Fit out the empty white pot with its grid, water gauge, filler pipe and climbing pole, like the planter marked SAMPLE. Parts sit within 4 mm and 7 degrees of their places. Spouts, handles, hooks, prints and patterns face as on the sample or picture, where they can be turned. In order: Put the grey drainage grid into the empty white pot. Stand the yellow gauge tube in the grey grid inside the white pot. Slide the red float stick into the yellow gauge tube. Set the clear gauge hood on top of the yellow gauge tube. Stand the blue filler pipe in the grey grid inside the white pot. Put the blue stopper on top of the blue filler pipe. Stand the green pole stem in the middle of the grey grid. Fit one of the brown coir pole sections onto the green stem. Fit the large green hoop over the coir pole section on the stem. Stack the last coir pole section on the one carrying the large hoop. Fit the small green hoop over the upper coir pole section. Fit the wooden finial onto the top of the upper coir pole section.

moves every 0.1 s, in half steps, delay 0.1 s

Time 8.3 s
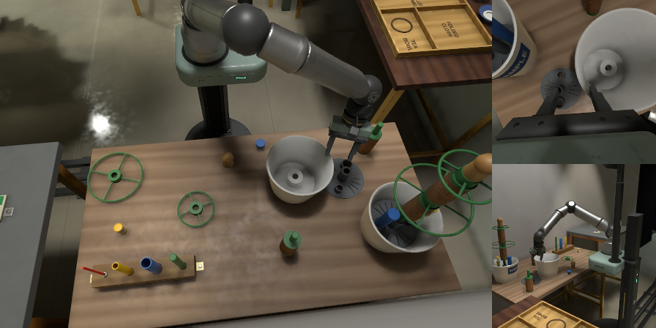C563 R573709364491594466403499523059e500610384

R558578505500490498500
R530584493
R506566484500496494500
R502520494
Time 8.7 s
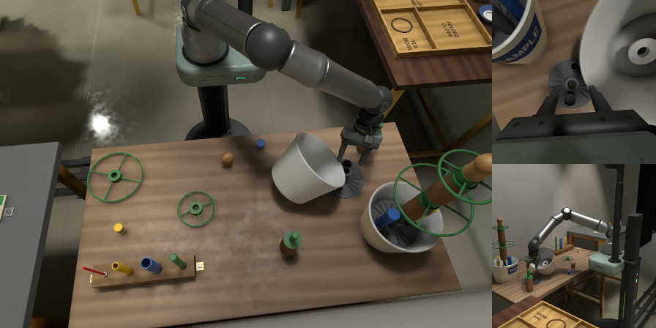C563 R586723365492593465401498516059e512622385

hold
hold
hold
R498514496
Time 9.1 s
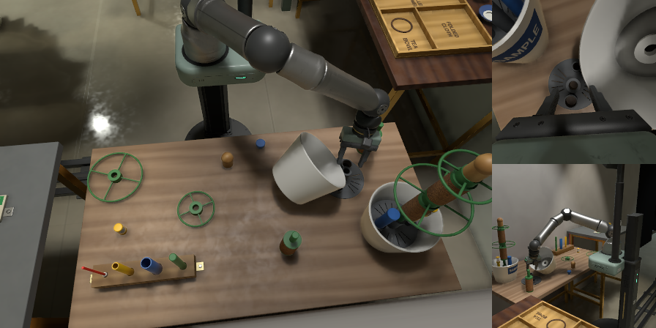C563 R587724365494593465401500515059e512623385

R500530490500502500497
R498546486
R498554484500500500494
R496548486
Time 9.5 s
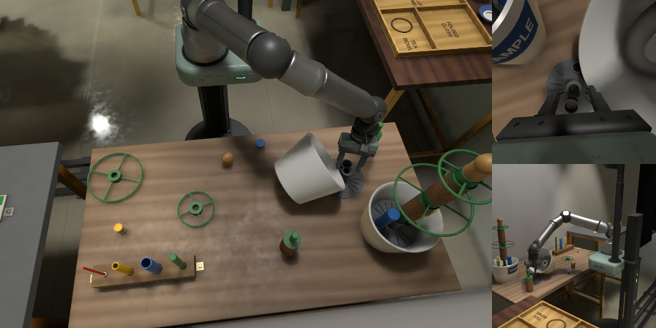C563 R587731363494593465401500516050e513627384

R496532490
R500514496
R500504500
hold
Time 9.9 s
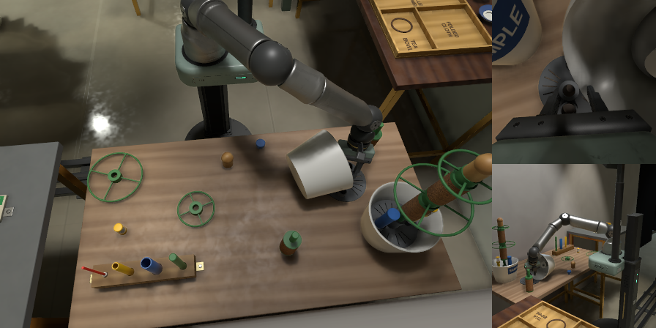C563 R586737361494593465401500516050e515632383

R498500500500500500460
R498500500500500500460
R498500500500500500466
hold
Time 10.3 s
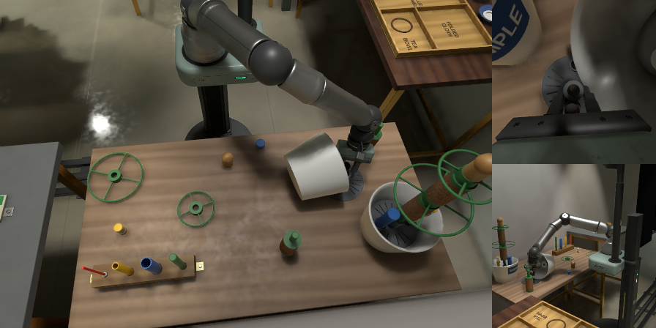C563 R586737361494593465401500515034e515632383

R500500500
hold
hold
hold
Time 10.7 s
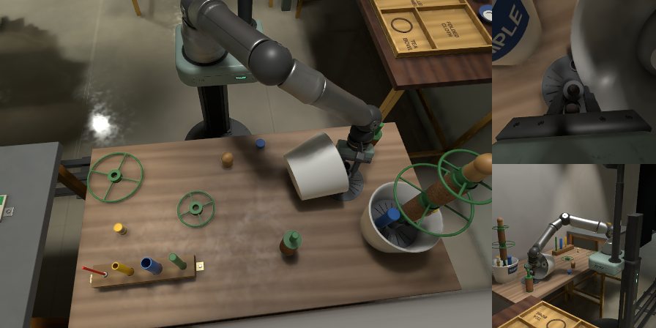C563 R586737361494593465401500515034e514632383

R500486500
R500472500500498500500
R500456498498486502500e480476496
R500448498498474502500e476468496
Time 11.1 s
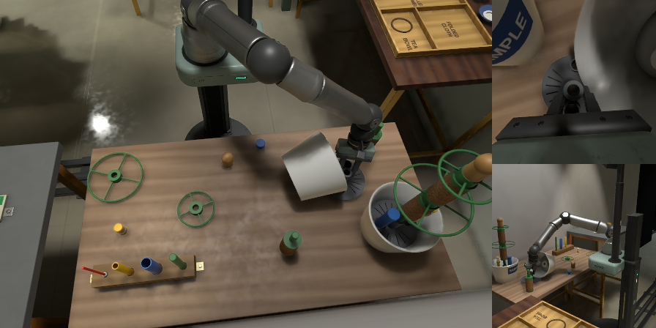C563 R586734361496594465401501513034e513630383

R496448498500468502500
R496450500500466500500
R492452498500464500500
R488452496500464500500
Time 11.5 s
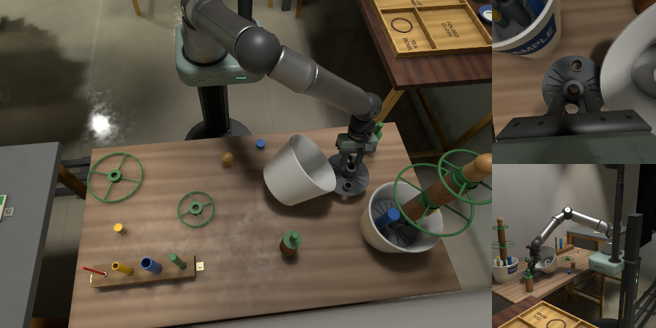C563 R586722361505593464401500488034e507622382

R486450494500464500500
R482450494500466500500
R478450494500466500500
R474448492500464500500
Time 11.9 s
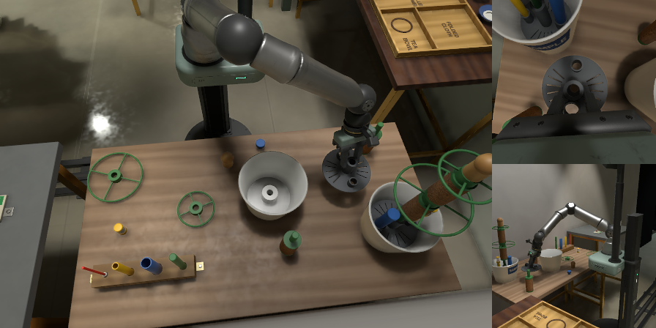C563 R582711360514593467408500461034e496614381

R470448489500464500500e434476493
R466450489500466500500
R462452489500466500500
R458452489502464500500
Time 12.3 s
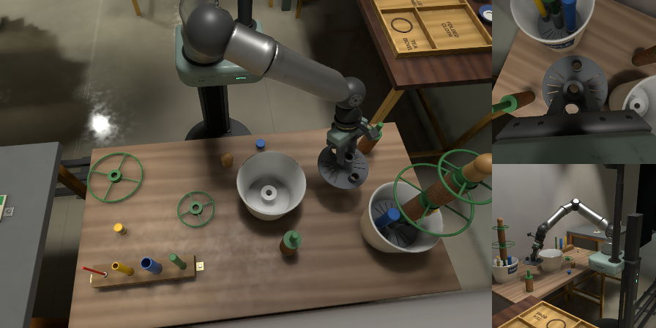C563 R575700357522593471422500438034e482607380

R452454485500464500500
R448458485500464500500
R446462485500464500500
R444466485500464500500
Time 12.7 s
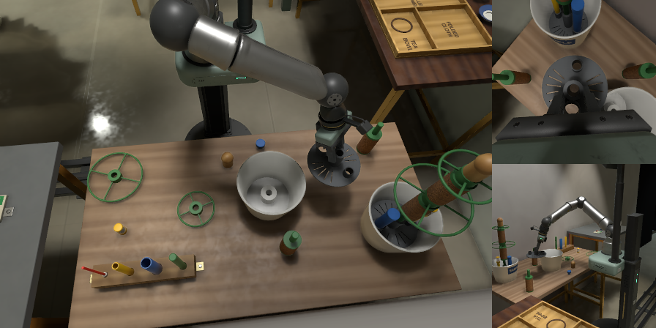C563 R564690355530593479442500418034e465604380

R442472485500466500500e422520495
R440480483500466502500
R438488483500464500500
R440494485500464500500
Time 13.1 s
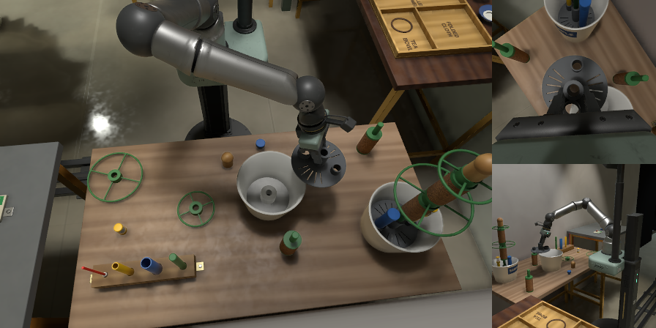C563 R551684351534593488466500406034e448607379

R442502485500464500500
R448508485500464500500
R450514487500464500500
R452522489500464500500
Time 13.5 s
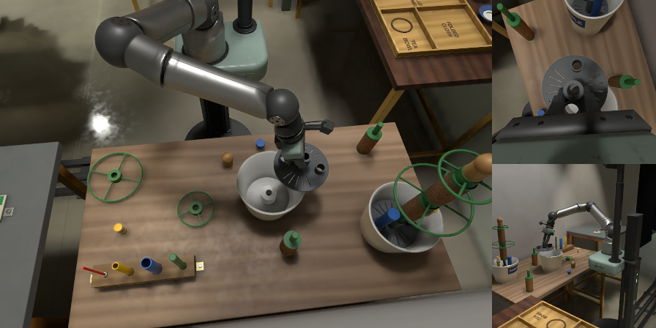C563 R538685348536593497494500400034e434615379

R456528489500464500500
R460532489500466500500
R466536491500466502500
R472538496500468502500
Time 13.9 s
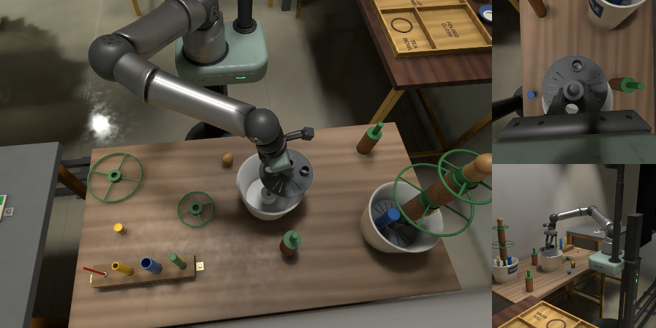C563 R529692345535593507521500402034e426625378

R482532498500478500500
R490522498500486500500
R496510498
hold
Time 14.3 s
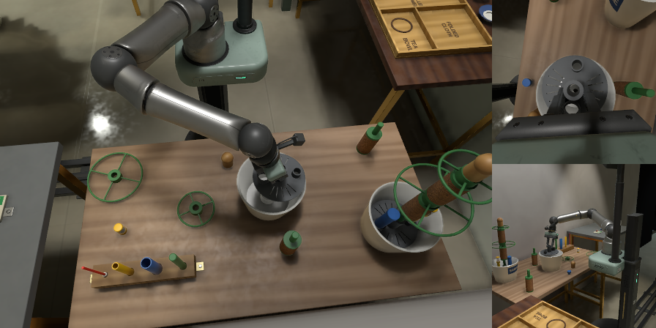C563 R525698345533593513536500407034e425632377

hold
R496492500
R492484498
R486488494e486504506
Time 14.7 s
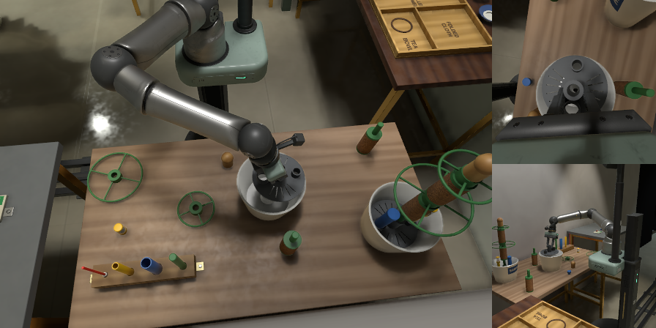C563 R525698345533594513536500407034e425632377

R480496492500500498500
R486500496
R494498500
hold
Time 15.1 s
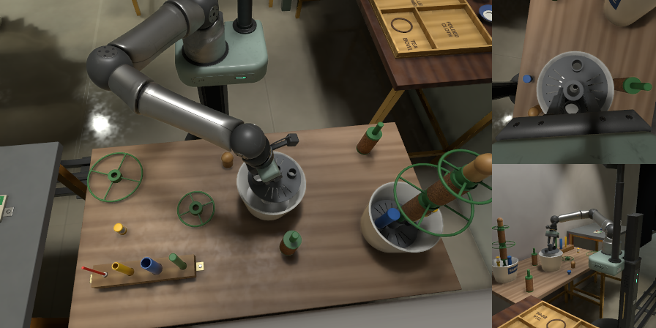C563 R522696343534593513536500407034e422633378

hold
R498510498
R496524498
R494540498
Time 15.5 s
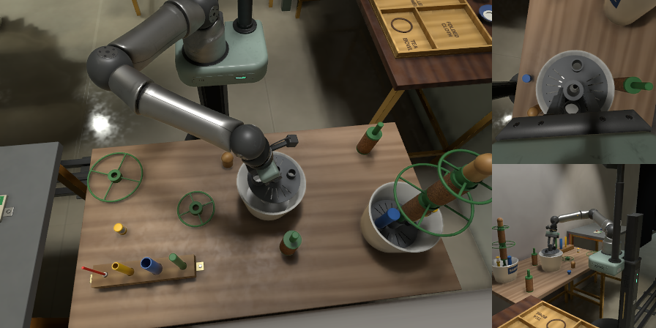C563 R521698343534593513536500407034e422633378

R492552496502500498500
R494560496
R496562498
R498562500
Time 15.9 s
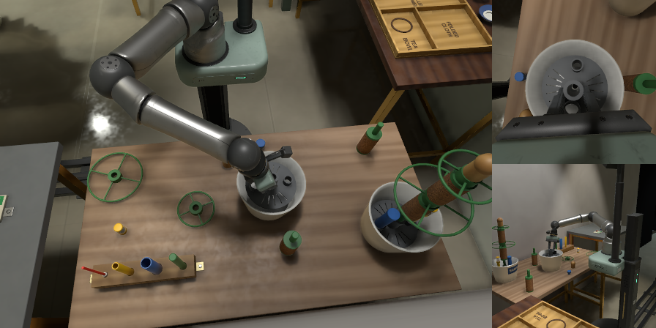C563 R520710343535593514536500407034e421639377

R498558500
R500548500500500498500
R500536502e500526498
R500524502e500524498
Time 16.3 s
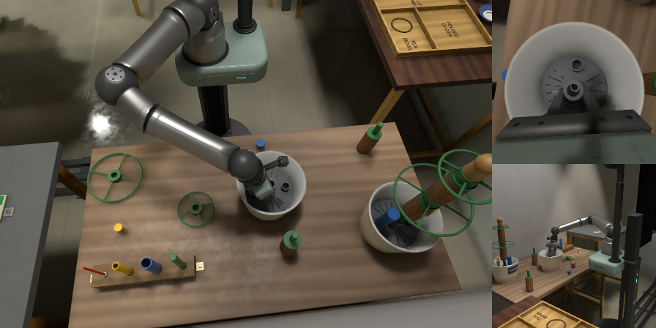C563 R520722343535592514536500407034e421646376

R500514500e502512498
R500508500
R500502500
hold
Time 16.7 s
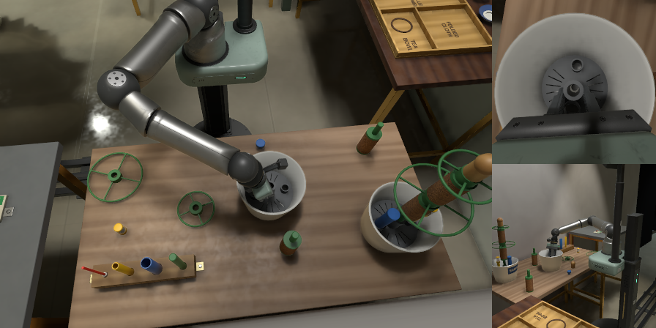C563 R520725343535593514536500407034e422649376

hold
R500500500500500500514
hold
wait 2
R500492500
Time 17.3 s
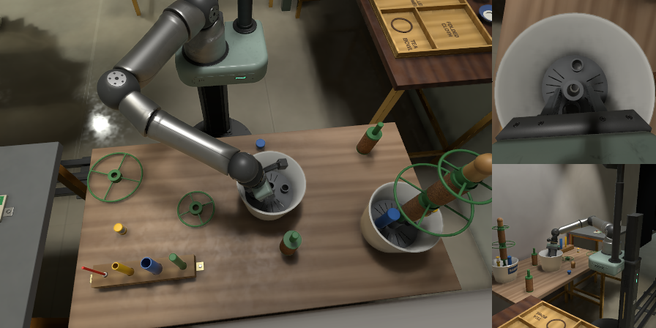C563 R520725343535593514536500407048e422649376

R500480500
R500462500
R500446500
R492438496498508498500
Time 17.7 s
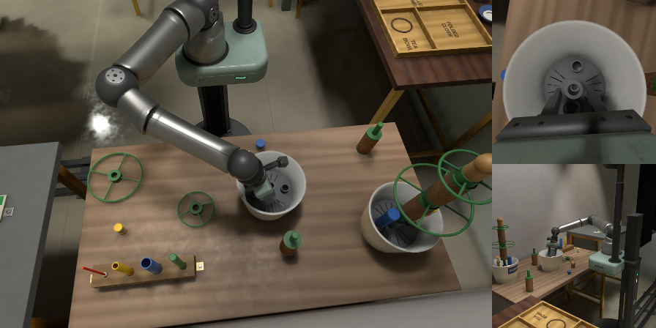C563 R520720343535593514536500407048e421646376

R478442488496520496500
R464446481496528494500
R456450477494534492500e449472537
R452452475492536492500
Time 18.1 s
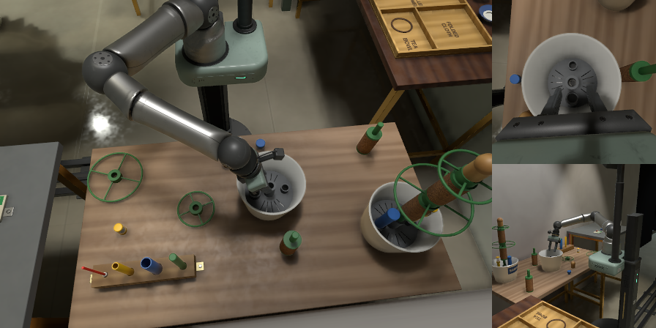C563 R515707340539592507523497403048e415638381

R448454473494536492500
R446460473494534492500
R442464473492534492500
R440466471492536492500
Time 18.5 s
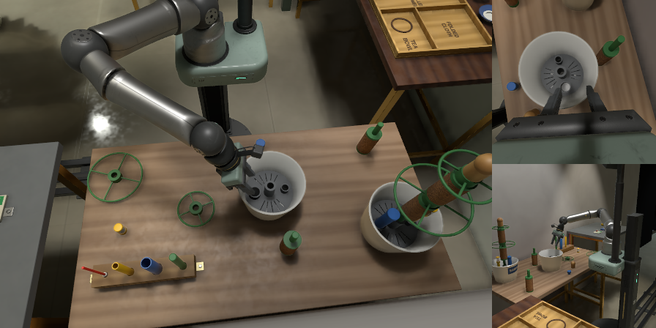C563 R504697334544589490496491400048e404631391

R440470471494536492500
R439474469494536492500e465482543
R437476469492534492500
R435480467492534492497
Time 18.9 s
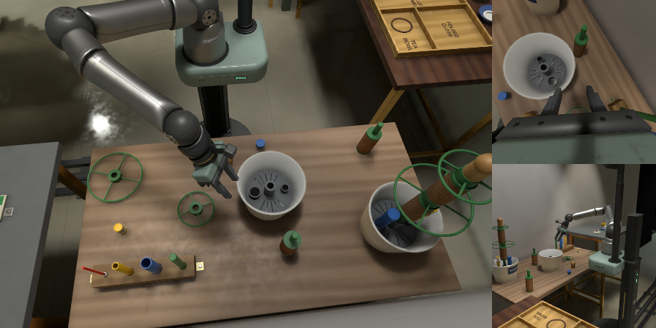C563 R490690328545585473467487406048e396625401

R435484467494536492497
R435488467494536492500
R433490467492536492500
R431494465492536492500e487486530
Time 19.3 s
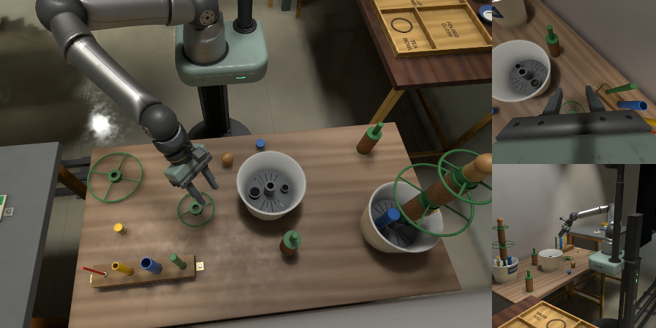C563 R476686320540581457442486419045e391620410

R431496465492534494500e490490524
R431500463492534494500
R433504463492536492500
R433508461494536492500
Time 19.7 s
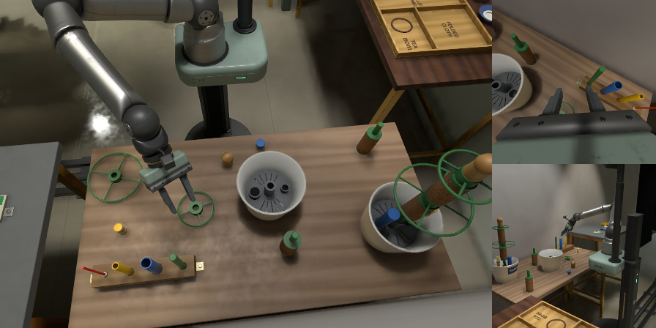C563 R460686312531575442422485439045e388617415

R433510461494536492500e494512502
R433514461492536492500e488528500
R433516461492536492500e488532496
R437520459494536492500e490538490
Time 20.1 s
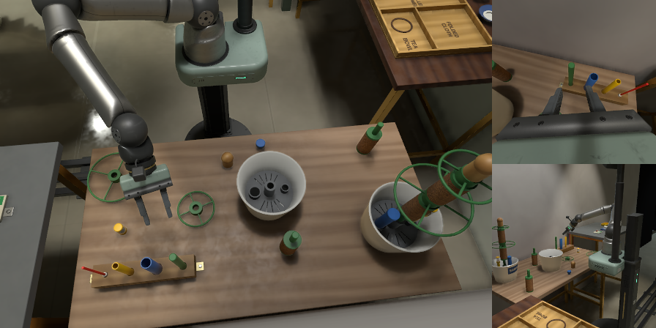C563 R445688304518571432408489463045e387620416

R439522459494536494500e490548486
R441526459492536494500e492552484
R443528457492536492500e496554480
R447530457492536492500
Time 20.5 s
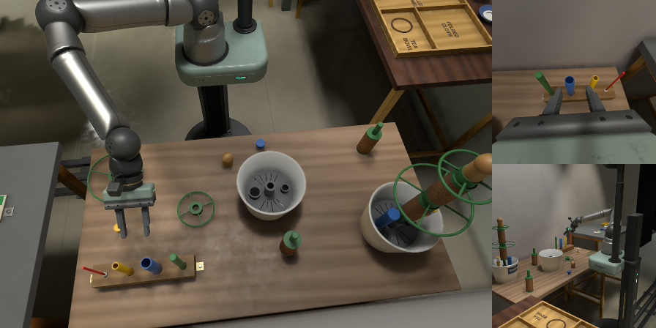C563 R431693295502566425401493491045e385629413

R451532459492534494500
R463528465494526494500
R476522476496516496500
R488514488498510498500
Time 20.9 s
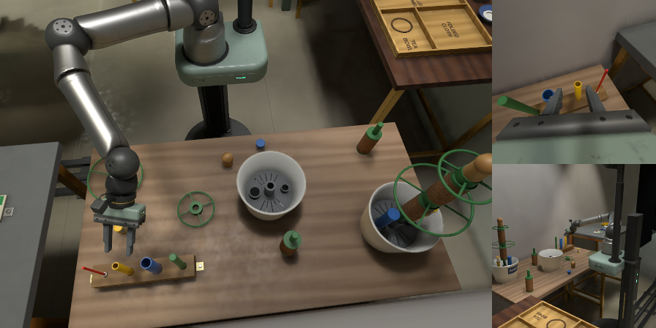C563 R421699287489563423401499513045e386640408

R496506496500504500500
hold
hold
hold
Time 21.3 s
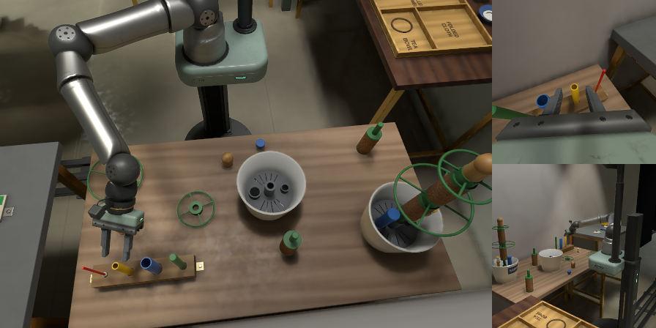C563 R419702284485562423402500519045e386643406

R498508494
R496518486500500500496
R496532476
R495540470500500500494
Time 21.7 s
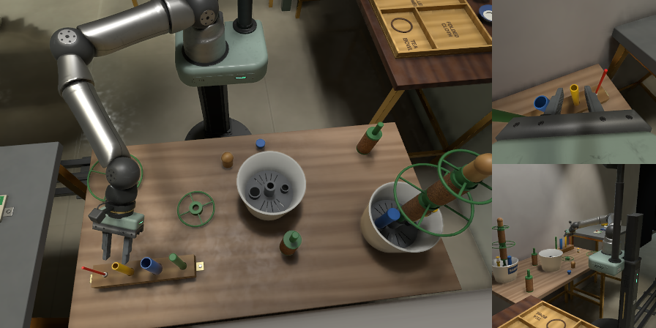C563 R418704282485562423402500519041e387644405

R494534476
R496524484
hold
R500504498
